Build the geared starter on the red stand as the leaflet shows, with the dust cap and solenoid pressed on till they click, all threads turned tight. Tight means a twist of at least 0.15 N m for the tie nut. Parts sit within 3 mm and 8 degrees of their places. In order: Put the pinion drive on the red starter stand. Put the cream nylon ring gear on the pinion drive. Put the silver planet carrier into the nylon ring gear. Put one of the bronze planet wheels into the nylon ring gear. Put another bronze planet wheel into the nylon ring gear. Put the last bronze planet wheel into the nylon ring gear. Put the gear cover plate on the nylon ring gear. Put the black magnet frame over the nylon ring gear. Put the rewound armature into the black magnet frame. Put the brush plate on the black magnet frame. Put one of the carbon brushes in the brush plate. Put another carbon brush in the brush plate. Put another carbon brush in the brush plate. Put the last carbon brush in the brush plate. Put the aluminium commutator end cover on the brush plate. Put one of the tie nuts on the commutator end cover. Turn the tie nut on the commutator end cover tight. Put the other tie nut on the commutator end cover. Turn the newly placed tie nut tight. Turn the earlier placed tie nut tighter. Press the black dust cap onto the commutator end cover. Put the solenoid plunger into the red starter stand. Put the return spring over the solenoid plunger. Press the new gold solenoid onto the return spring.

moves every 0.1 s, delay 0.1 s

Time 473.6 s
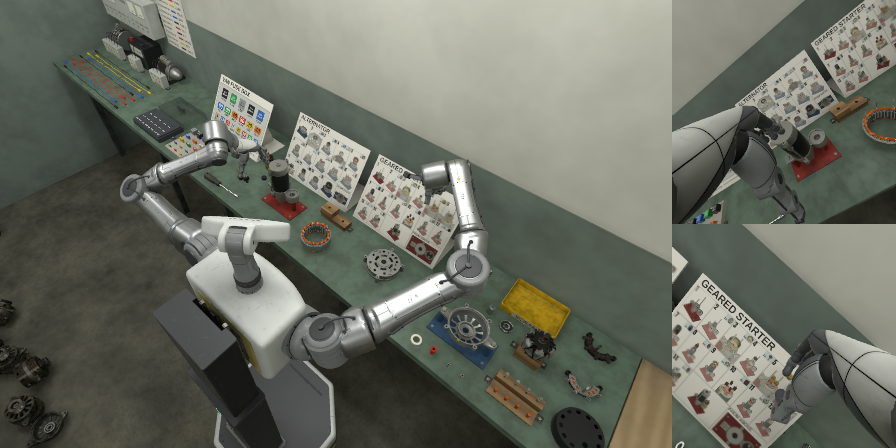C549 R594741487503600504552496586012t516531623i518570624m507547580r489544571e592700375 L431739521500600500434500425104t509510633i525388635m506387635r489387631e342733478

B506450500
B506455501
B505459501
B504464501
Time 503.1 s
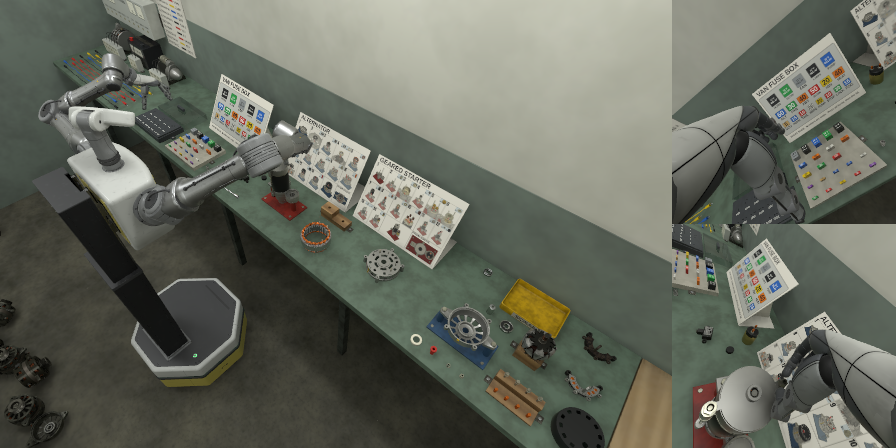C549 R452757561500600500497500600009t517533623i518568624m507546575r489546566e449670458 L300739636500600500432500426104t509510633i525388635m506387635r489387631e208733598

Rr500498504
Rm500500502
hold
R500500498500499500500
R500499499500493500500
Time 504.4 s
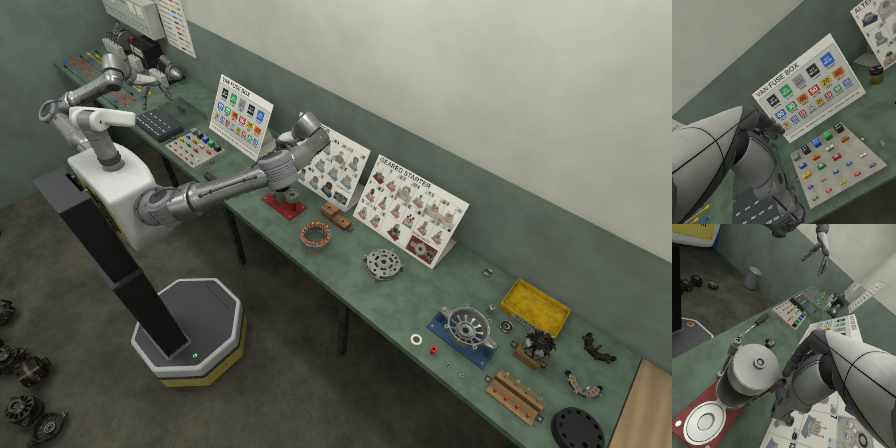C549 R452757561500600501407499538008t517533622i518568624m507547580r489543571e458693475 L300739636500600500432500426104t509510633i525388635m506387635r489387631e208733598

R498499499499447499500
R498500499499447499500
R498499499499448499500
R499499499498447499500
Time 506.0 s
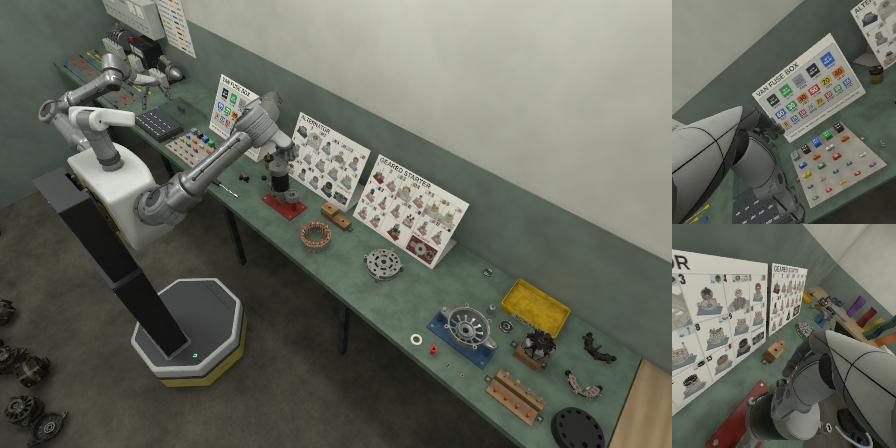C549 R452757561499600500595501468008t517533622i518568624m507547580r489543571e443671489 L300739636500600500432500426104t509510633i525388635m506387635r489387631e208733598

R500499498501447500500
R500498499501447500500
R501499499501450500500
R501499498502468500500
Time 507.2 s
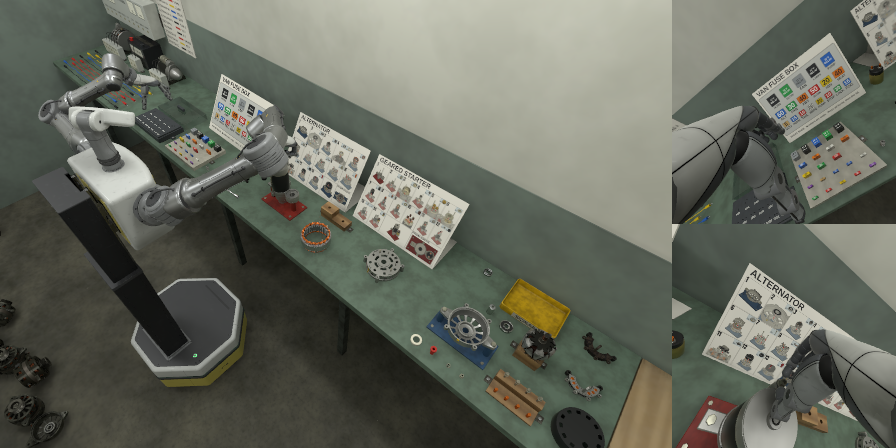C549 R452757561501600500579500562008t517533622i518568624m507547580r489543571e452675465 L300739636500600500432500426104t509510633i525388635m506387635r489387631e208733598

Rt501505500i501495500
Rt501506500i501494500
Rt501506500i500495500
Rt501505500i500499500
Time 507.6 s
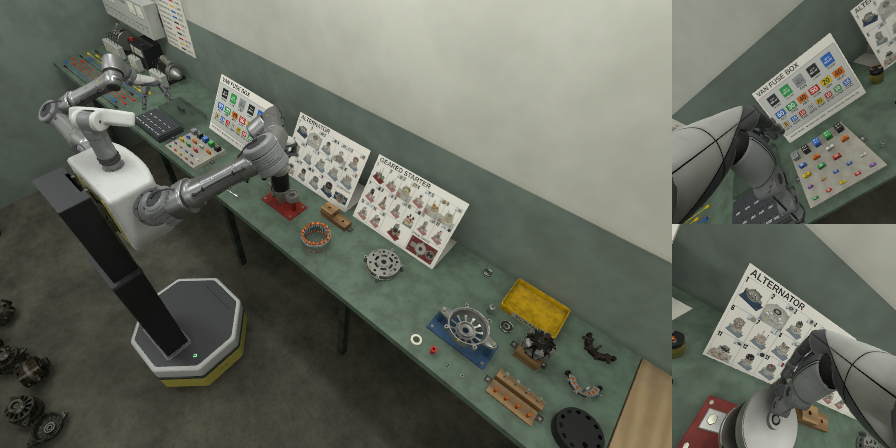C549 R452757561500600500579500562001t518538622i519564624m507547580r489543571e452675465 L300739636500600500432500426104t509510633i525388635m506387635r489387631e208733598

Rt500502499i500497498
Rt500506497i501493496m500500498r500500498
Rt501509496i502489495m500500496r500500497
Rt501509496i502489495r500500497
R500499499500503500500t501509497m500500497r500500497
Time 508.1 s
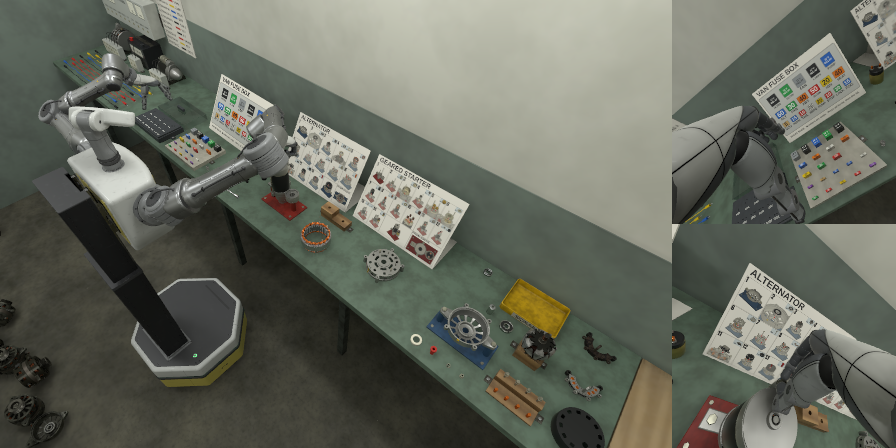C549 R452757561500600500579500562000t518541622i519562624m507547578r489543569e452675465 L300739636500600500432500426104t509510633i525388635m506387635r489387631e208733598

R500500498500522500500t501509497m500500497r500500497e492492523
R500500498500543500500t501509497m500500497r500500497
R499500499499553500500t501509497m500500497r500501497
R499500499499555499500t500509497m500500497r500501497e482497554
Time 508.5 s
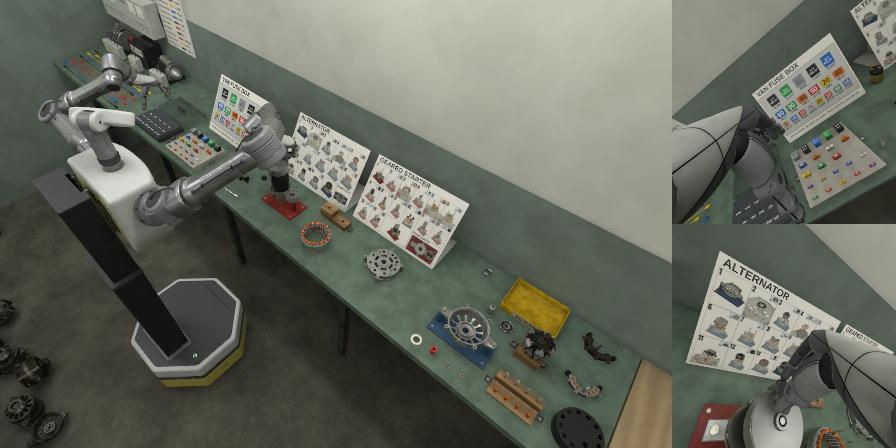C549 R452757560499600501594501533000t518541622i519562624m507547573r489543565e449673473 L300739636500600500432500426104t509510633i525388635m506387635r489387631e208733598

R500500499499554499500t500509497m500500497r500501497
R500500499499554500500t500509497m500500497
R500500498499554500500t500510496m500501498r500501498e489515540
R500501498499554500500t500510496
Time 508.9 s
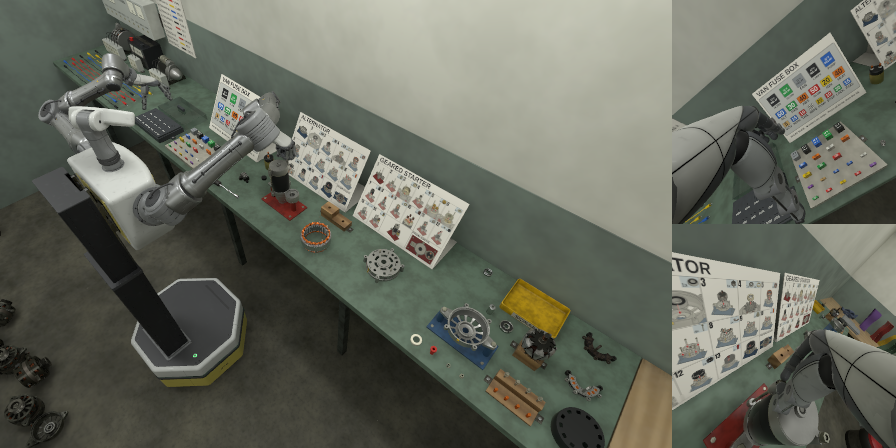C549 R452756561499600501588501453000t518540622i519562624m507547570r489545562e443674493 L299739636500600500432500426104t509510633i525388635m506387635r489387631e208732598

R500501499500554500500t501510496m500502499r500502499
R500501499500555500500t501510497
R500501498499554500500t500509497
R500501499499554500500t500509497e506525510
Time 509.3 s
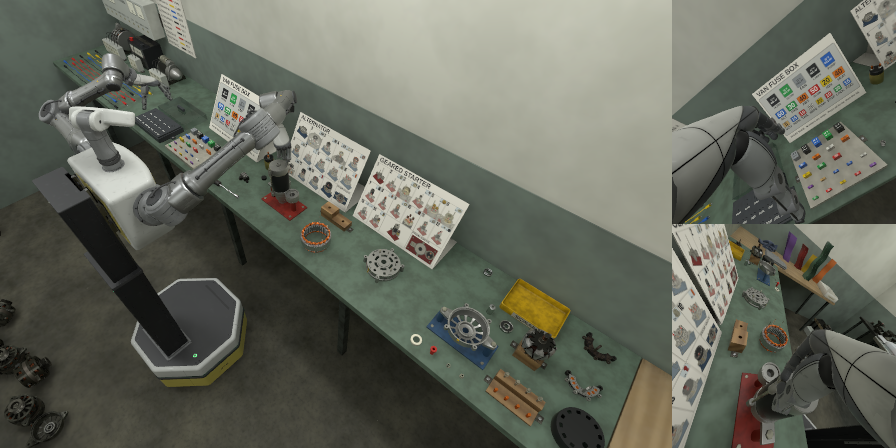C549 R452756561500600501525501403000t518541622i519561624m507549568r489547560e442682504 L300739636500600500432500426104t509510633i525388635m506387635r489387631e208733598

R501501498500554501500t501510496
R501501498501554501500t500510496
R501501498501554501500t500510497e516515484
R501501498500554501500t500509497
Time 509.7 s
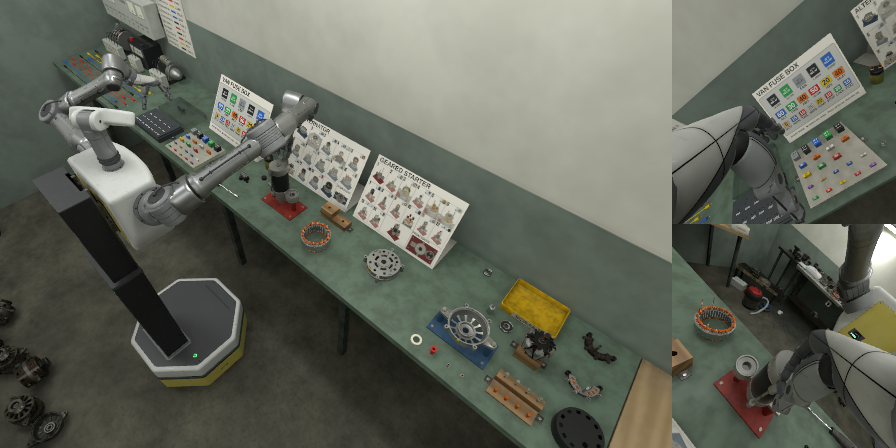C549 R452757561501600500447500415000t518541622i519561624m507549568r489547560e446691504 L300739636500600500432500426104t509510633i525388635m506387635r489387631e208733598

R501501498500555501500t500510497
R501501498501555500500t500510496
R501501497501554500500t500510496e516494453
R501500497502555501500t500510496
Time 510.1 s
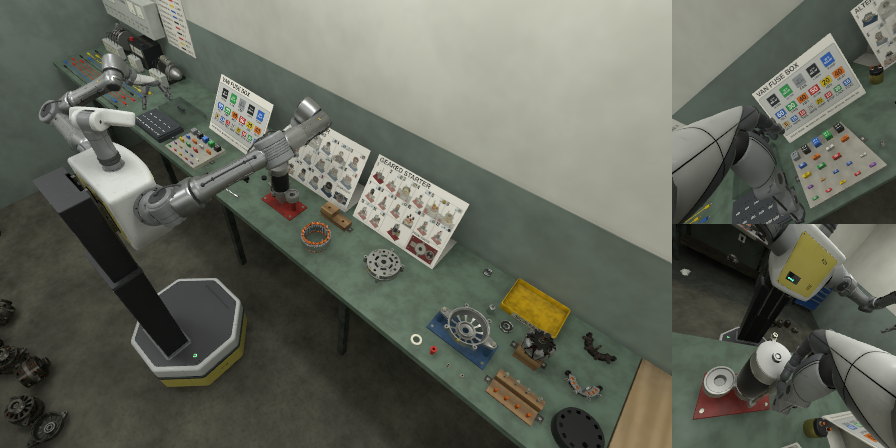C549 R452757561501600499402501481000t518540622i519561623m507549568r489547560e453692490 L300739636500600500432500426104t509510633i525388635m506387635r489387631e208733598

R501500498502555501500t500510496
R501500498502555501500t500510496e503484451
R500501497502554501500t500510496
R500501497501554500500t500510497
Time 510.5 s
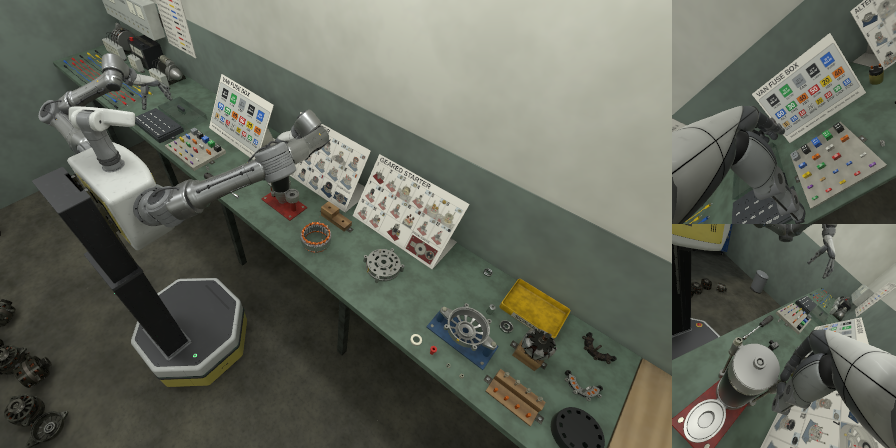C549 R452757561501600499420501560000t518540622i519561623m507549568r489547560e456686469 L300739636500600500432500426104t509510633i525388635m506387635r489387631e208733597

R500501497501553500500t500510497e491480472
R500501498502550500500t500510497
R500500498502532500500t500510497
Rt500508497i501493497
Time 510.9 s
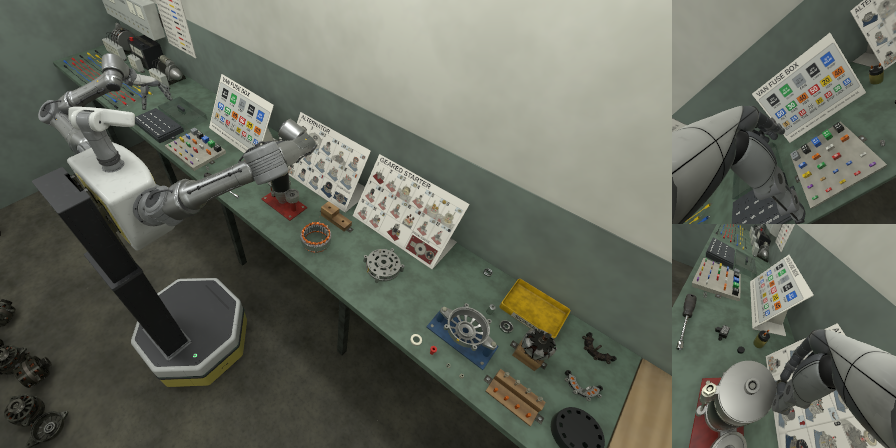C549 R452757561500600499486501599000t518540622i519561623m507549568r489547560e451674457 L300739636500600500432500426104t509510633i525388635m506387635r489387631e208733598

Rt500503499i501497499
Rt500499500i500500499
hold
Rt500499500i500500499
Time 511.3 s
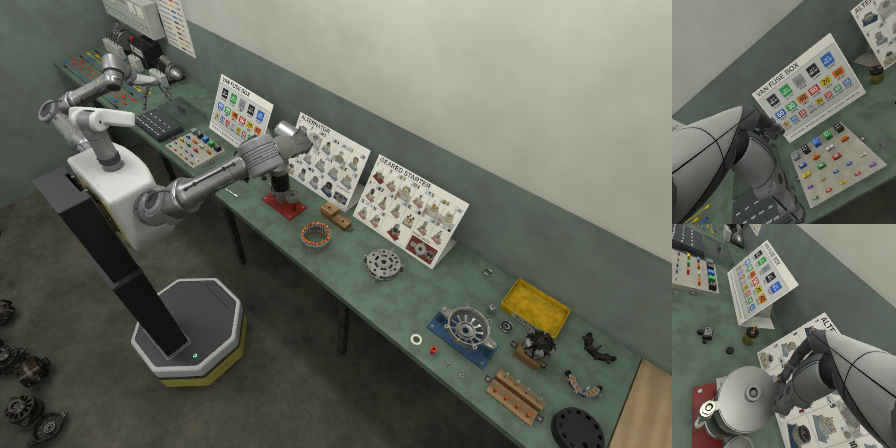C549 R452757561500600500496500600000t518539622i519562623m507549568r489547560e449671458 L300739636500600500432500426104t509510633i525388635m506387635r489387631e208733598

R500500498500501500500t500499500i500501500
Rt500497500i500502500
Rt499495500i499506500m500499503r500499503
Rm500499506r500499505
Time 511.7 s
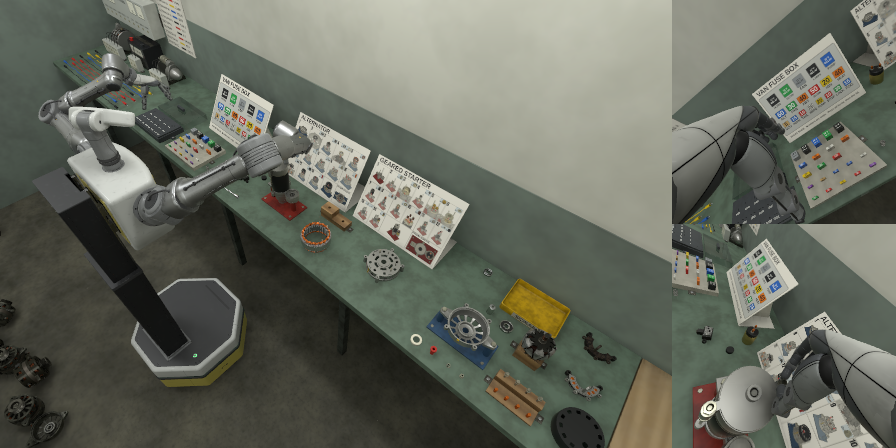C549 R452757561500600500497500600004t517537622i519564623m507549568r489547560e449670458 L300739636500600500432500426104t509510633i525388635m506387635r489387631e208733598

Rm500500506r500499506
Rm499500507r500499506
Rm499499506r500499505
Rm500500502r500498504
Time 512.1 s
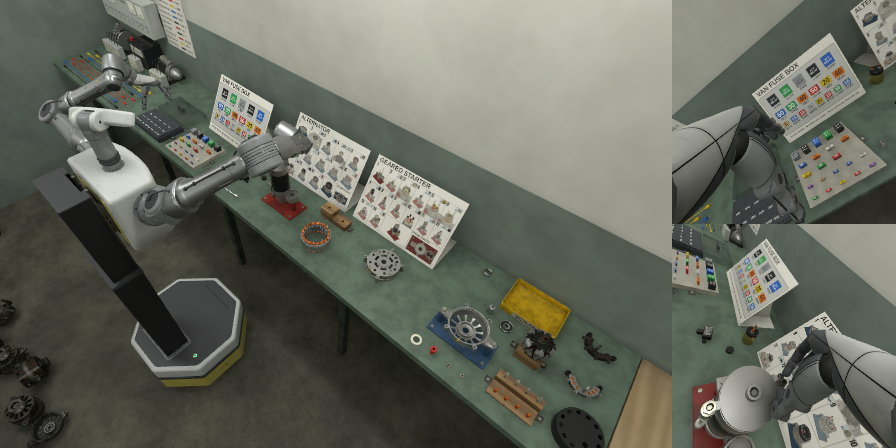C549 R452757561500600500497500600009t517533622i518569623m507548576r489545568e449670458 L300739636500600500432500426104t509510633i525388635m506387635r489387631e208733598

Rm500500502
Rm500500502
R500499499500499500500
R499498499500493500500
R499498499500484500500
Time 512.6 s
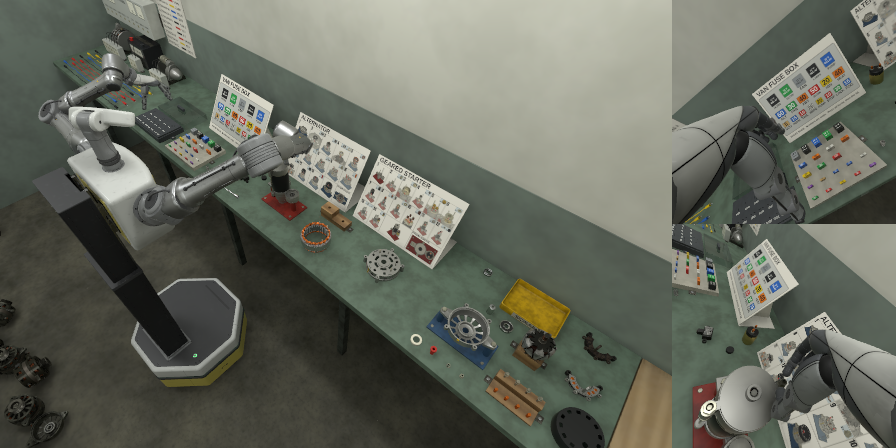C549 R452757561500600500496500600009t517533622i518569623m507547579r489543571e449670458 L300739636500600500432500426104t509510633i525388635m506387635r489387631e208733598

R500499498500469500500
R501499499500456500500
R501500499501449501500
R500500500501447501500
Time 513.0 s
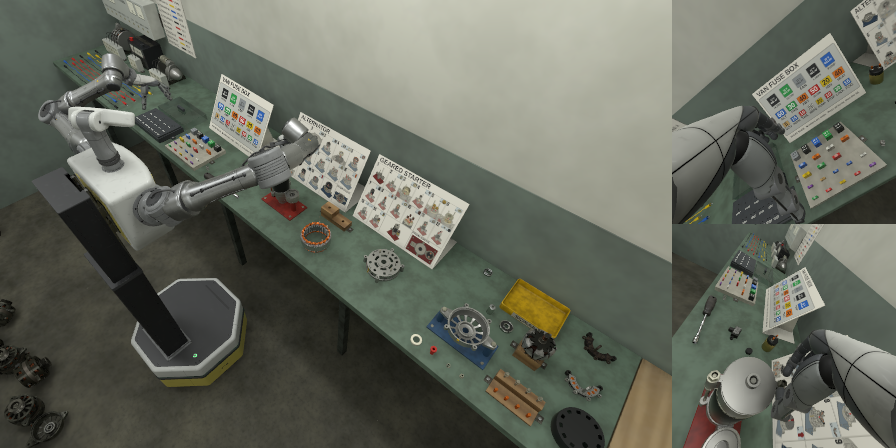C549 R452756561501600499445501584009t517533622i518569623m507547580r489543571e457687461 L300739636500600500432500426104t509510633i525388635m506387635r489387631e208733598

R499499500500447501500
R498499499499447500500
R498500499499448500500
R498500500499447500500e486509557
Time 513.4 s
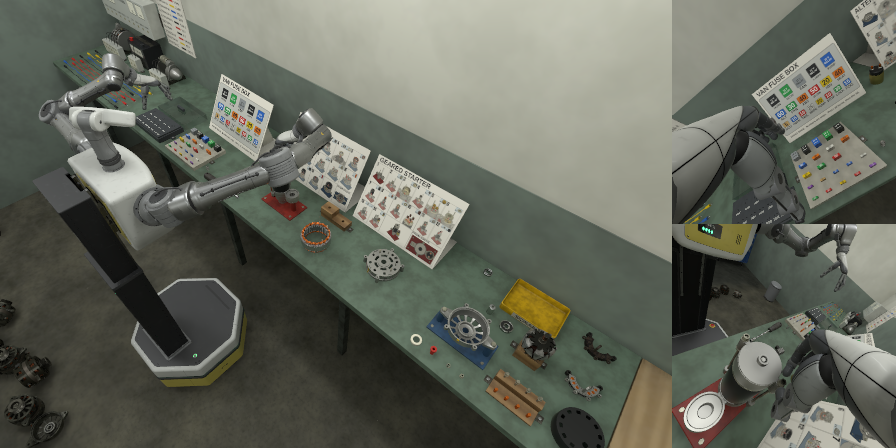C549 R452756561500600501402500519009t517533622i518569623m507547580r489543571e458695480 L300739636500600500432500426104t509510633i525388635m506387635r489387631e208733598

R498500499499447500500
R498499499499447499500
R498498499499448498500
R499498499499448498500e479492535
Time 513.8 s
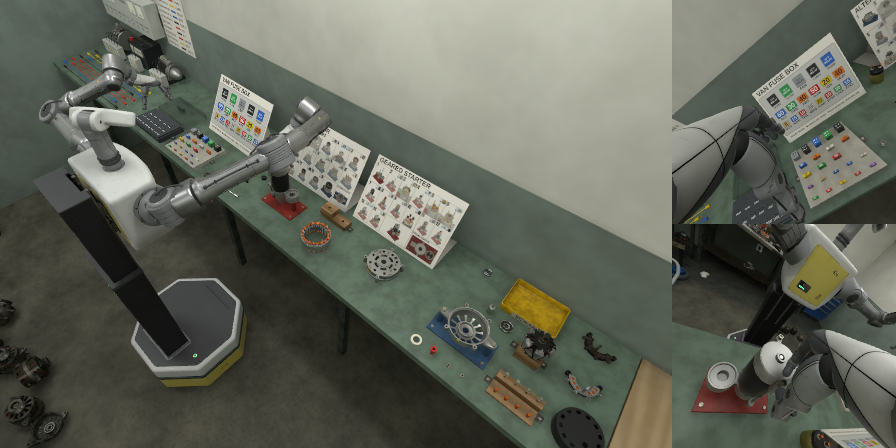C549 R452757561499600502418500443009t517533622i518569623m507547580r489543571e451696499 L300739636500600500432500426104t509510633i525388635m506387635r489387631e208733598

R499499498498447498500e476481529
R499499498499447498500e478476520
R499498498499447499500e479471512
R500498498499447499500
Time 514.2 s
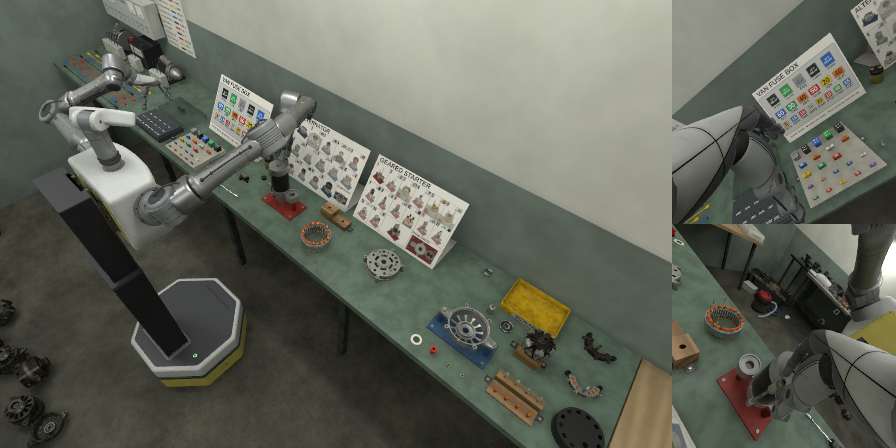C549 R452757561499600501474501403009t517533622i518569623m507547580r489543571e445689505 L300739636500600500432500426104t509510633i525388635m506387635r489387631e208733598

R500498498500447498500e489474495
R501499498500448498500
R501498498500448499500
R501498498500447500500
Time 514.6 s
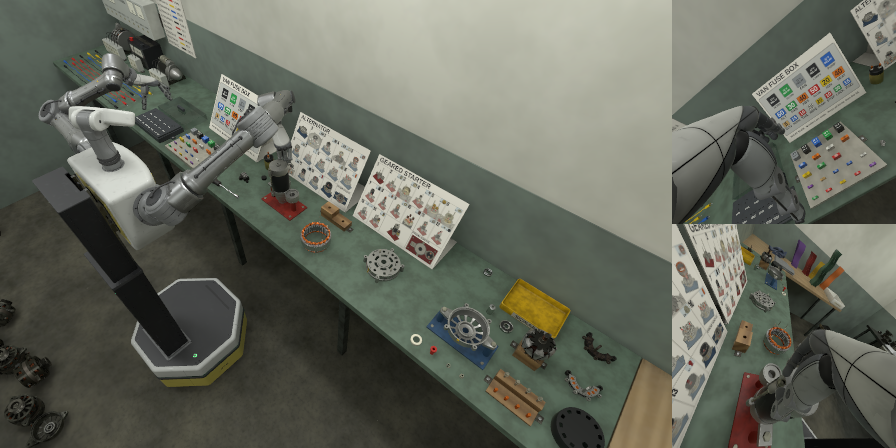C549 R452757561499600500551500414009t517533622i518569623m507547580r489543571e440678503 L299739636500600500432500426104t509510633i525388635m506387635r489387631e208732598

R500498498501447499500
R500499498501447499500
R500499498501447500500
R500499499501447500500
